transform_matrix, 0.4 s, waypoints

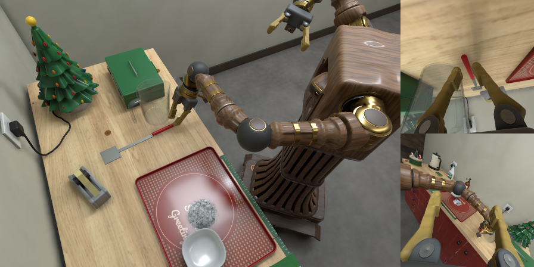R 309 59 348, 14 99 -7, 97 -13 22, 100. L 620 238 42, 31 36 -88, -75 66 0, 22. Camera 384 784 801, 14 -55 -82, -96 -29 4
right matrix: -0.205 0.968 0.145 0.309 0.102 -0.126 0.987 0.059 0.973 0.217 -0.073 0.348; gripper: 0.100
left matrix: -0.580 -0.755 0.306 0.620 -0.664 0.656 0.358 0.238 -0.471 0.004 -0.882 0.042; gripper: 0.022

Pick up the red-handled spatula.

right matrix: -0.206 0.968 0.145 0.309 0.101 -0.126 0.987 0.059 0.973 0.218 -0.072 0.348
left matrix: -0.580 -0.755 0.306 0.619 -0.665 0.656 0.358 0.239 -0.471 0.004 -0.882 0.014
